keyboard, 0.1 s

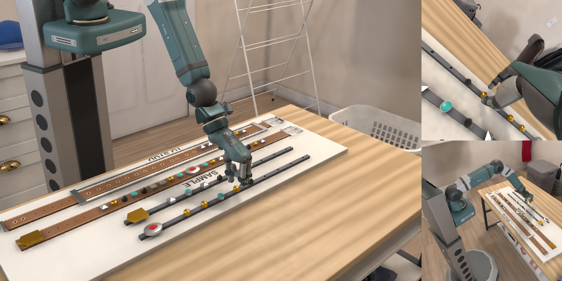R 66 609 926, 1 100 -1, 66 -1 -75, 12, tips 15 28 125, 16 66 125, 7 43 74. Base. Camera 1382, 0 47 88, 100 0 0

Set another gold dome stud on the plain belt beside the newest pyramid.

> f5
